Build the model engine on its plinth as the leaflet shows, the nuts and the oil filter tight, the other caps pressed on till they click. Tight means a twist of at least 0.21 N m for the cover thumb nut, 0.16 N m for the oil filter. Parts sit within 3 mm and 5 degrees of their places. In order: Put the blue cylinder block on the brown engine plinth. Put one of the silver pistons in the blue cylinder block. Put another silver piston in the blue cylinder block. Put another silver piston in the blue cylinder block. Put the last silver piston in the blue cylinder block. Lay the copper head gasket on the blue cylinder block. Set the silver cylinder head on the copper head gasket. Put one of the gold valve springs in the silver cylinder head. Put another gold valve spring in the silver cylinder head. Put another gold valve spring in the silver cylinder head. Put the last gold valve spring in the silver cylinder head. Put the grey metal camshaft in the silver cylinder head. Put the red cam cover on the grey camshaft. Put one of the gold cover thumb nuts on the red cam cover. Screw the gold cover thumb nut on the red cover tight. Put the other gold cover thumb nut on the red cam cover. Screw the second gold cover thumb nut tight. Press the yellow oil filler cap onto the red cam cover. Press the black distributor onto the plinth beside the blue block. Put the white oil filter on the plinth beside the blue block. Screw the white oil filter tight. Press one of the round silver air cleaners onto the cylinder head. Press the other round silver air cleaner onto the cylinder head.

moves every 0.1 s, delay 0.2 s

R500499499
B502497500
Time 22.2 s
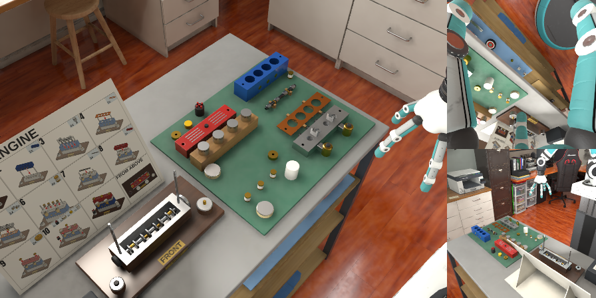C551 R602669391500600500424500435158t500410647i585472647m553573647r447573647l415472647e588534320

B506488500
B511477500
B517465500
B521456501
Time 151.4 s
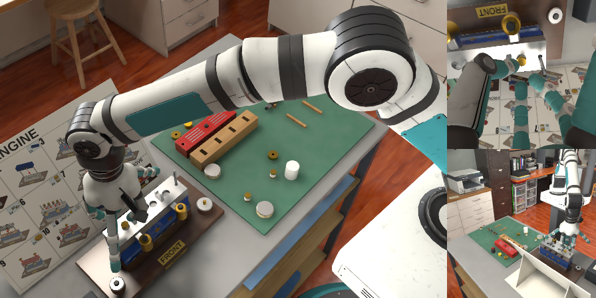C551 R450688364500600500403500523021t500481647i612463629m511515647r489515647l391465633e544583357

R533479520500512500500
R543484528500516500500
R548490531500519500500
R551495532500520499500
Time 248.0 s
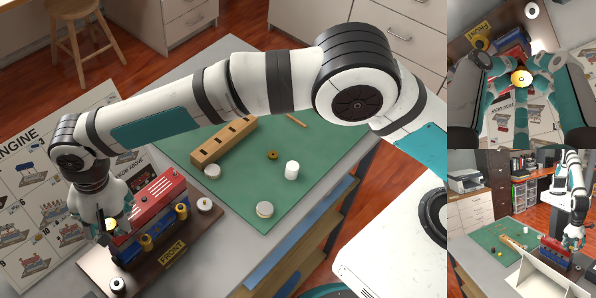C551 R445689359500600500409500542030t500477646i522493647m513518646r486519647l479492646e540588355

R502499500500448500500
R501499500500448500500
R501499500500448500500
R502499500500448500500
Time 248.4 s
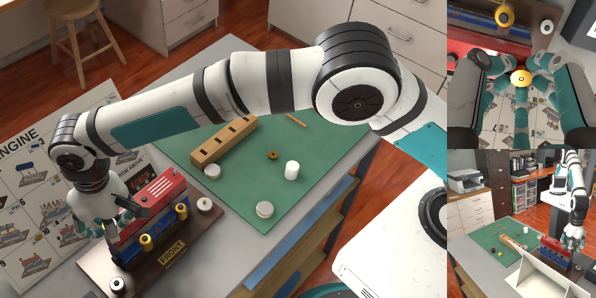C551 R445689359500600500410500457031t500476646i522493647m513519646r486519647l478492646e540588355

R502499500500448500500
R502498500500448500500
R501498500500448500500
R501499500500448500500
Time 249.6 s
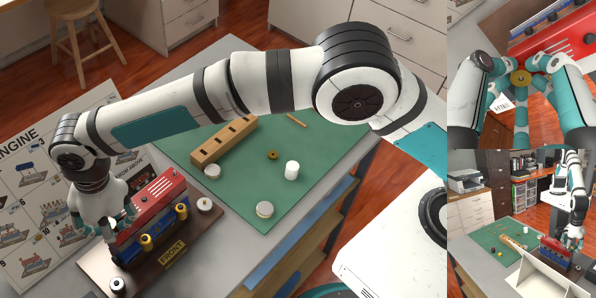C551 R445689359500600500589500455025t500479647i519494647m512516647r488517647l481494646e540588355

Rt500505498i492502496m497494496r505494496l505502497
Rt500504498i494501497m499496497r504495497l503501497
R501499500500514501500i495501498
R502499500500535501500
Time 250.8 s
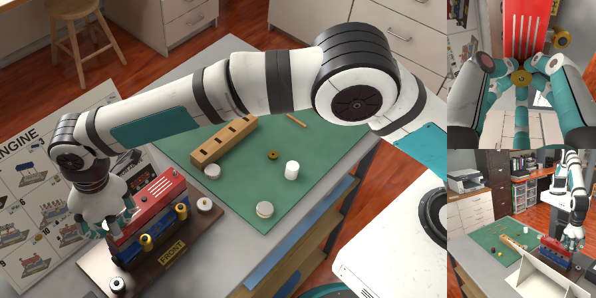C551 R445689359500600500478500402023t500480647i518494647m511515646r489516647l481494646e540588355

R501498500500552500500
R502498500500552500500
R502498500500552501500
R502498500500552501500
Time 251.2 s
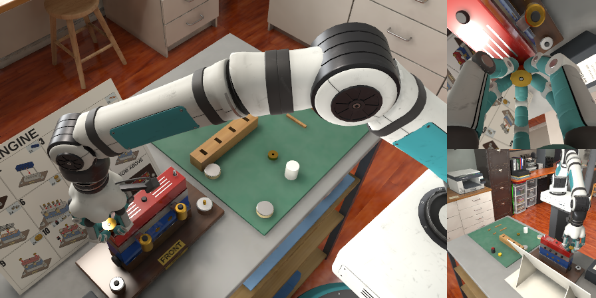C551 R445689359500600500411500455023t500480647i518494647m511515646r488516647l481494646e540588355

R502498500500552500500
R502498500500552500500
R502498500500552500500t500504498i495505497r503493497
R502498500500552500500
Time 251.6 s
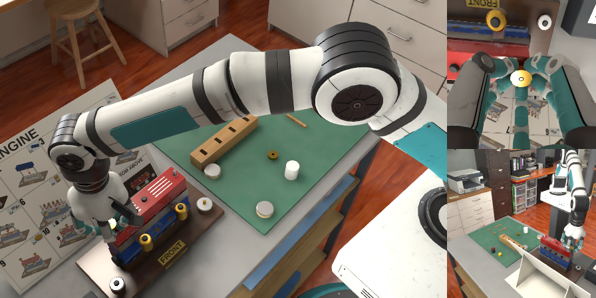C551 R445689359500600500405500531023t500480647i518494647m511515646r488516647l481494646e540588355

R502498500500552500500
R502498500500552501500
R502498500500553501500
R502498500500553500500
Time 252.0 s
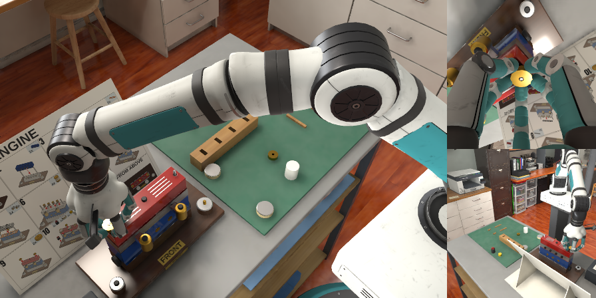C551 R445689359500600500454500589023t500480646i518495647m511516646r488516647l481494646e540588355

R502498500500552500500
R502498500500552500500
R502498500500552501500
R502498500500552501500t500502499i497502499m498497499r502496498l503500499
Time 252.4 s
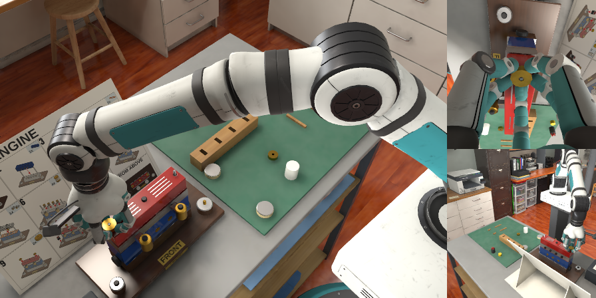C551 R445689359500600500521500598023t500480646i518495647m511516646r488516647l481494646e540588355

R502498500500552500500t500501500i499500500m500499500r500499500l501500500
R502498500500545500500t500499500i501500500m500501500r500501500l499500500
R501498500500509500500m500501500r499501500
R501499499500470500500t500499499i501501499l499499499
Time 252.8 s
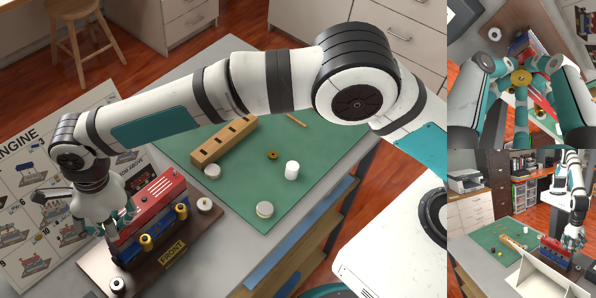C551 R445689359500600500582500557025t500479647i520493647m512516647r488517647l480494647e540588355

R502499499500451500500t500499500i501500500m501501500r499501500
R502499500500448500500t500498500i502499500m502502500l498499500
R501499500500448500500m502501499r499501500
R501499500500448500500t500499500l499500500
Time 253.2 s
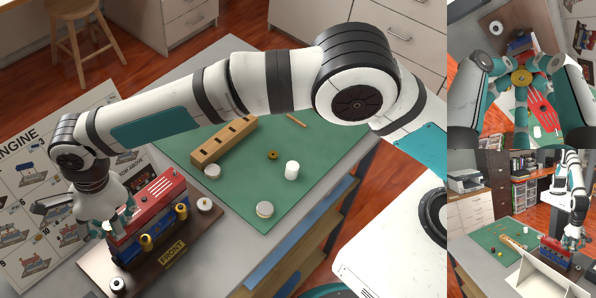C551 R445689359500600500535500594028t500478647i521494647m512518647r487518647l479493646e540588355

R502499500500448500500i501499500r499501499
R502499500500448500500
R502499500500448500500r500501500l499500501
R502499500500448500500
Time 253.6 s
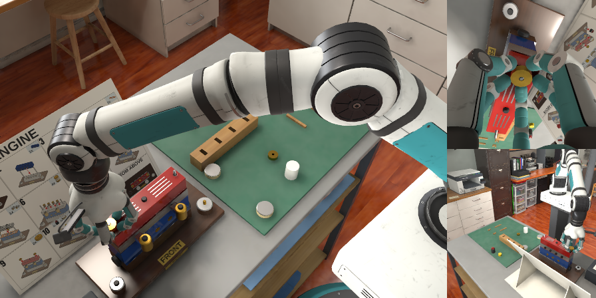C551 R445689359500600500451500587031t500477647i522493647m514519646r486519646l478493646e540588355

R501499500500448500500m500500501
R501499500500448500500
R502499500500448500500
R502498500500448500500
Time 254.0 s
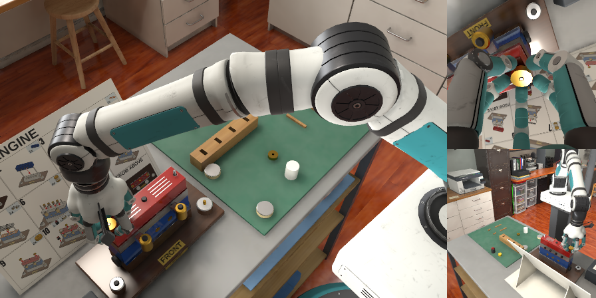C551 R445689359500600500404500527031t500477647i522493647m514519647r486519647l477493647e540588355

R502498500500448500500
R501499500500448500500
R501499500500448500500
R502499500500448500500
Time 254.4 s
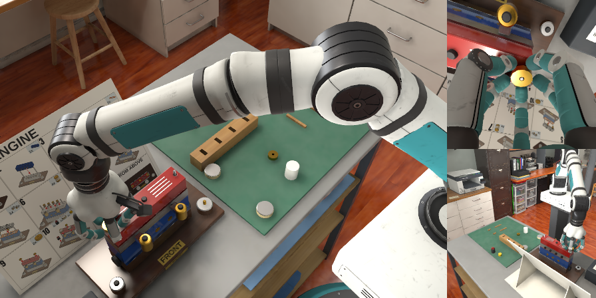C551 R445689359500600500412500452031t500477647i522493647m514519647r486519647l477493647e540588355

R502498499500448500500
R502498499500448500500
R501499500500448500500
R501499500500448500500
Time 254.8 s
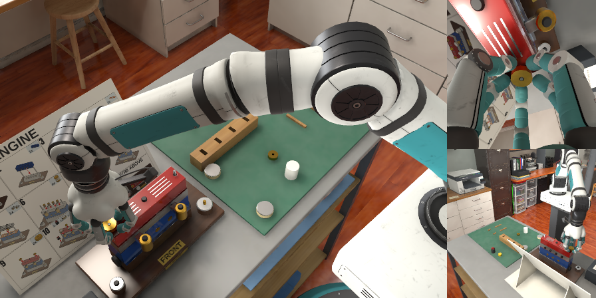C551 R445689359500600500472500404031t500477647i522493647m514519647r486519647l477493647e540588355

R502499500500448500500
R502499500500447501500
R502499500500447501500t500501500i499501500m499499500r501499500l501500500
R502498500500448500500t500504500i495502500m497496500r503496500l505501500
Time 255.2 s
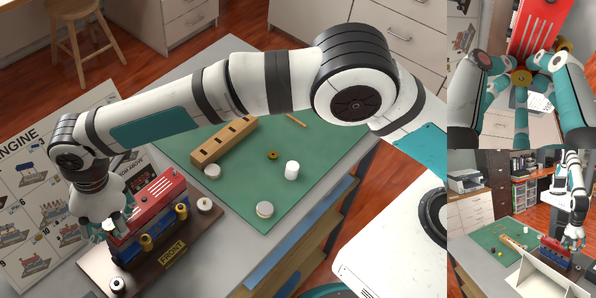C551 R445689359500600500539500408031t500477647i522493647m514519647r486519647l477493647e540588355

R501498500500448500500t500505500m496495500r503495500l506502500
R501499500500458500500t500505500i494502500m497495500r504495500l506502500
R502499500500478500500t500501499i497501498m498496498r502497498l503502498
Rt500503498i492501496m495493495r505494496l507503496
